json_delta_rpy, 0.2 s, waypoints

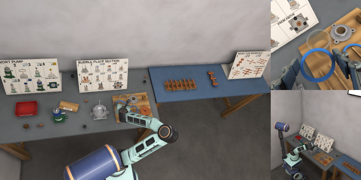R 484 -126 142, 64 -16 -75, -33 -94 -8, 79. Base. Camera -142 161 1598, 44 -25 -86, -20 -96 18

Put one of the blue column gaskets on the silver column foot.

{"arm": {"position": {"x": 8.9, "y": 25.7, "z": 34.0}, "rotation": {"roll": -0.6, "pitch": -2.0, "yaw": 14.0}, "grip": 0.54}, "base": {"forward": 0.0, "left": 0.1, "turn_left": 0.0}}
